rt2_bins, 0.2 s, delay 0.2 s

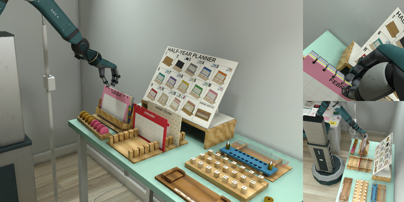R 1 -561 196, -5 -15 -99, -9 -98 15, 9, tips 15 36 124, 21 59 125, 4 60 125. Base. Camera -1125 166 603, 71 -62 -34, -65 -76 5

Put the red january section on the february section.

0 146 131 126 134 126 135 255 128 129 127 128 126 128 128 126 127 128 128 128
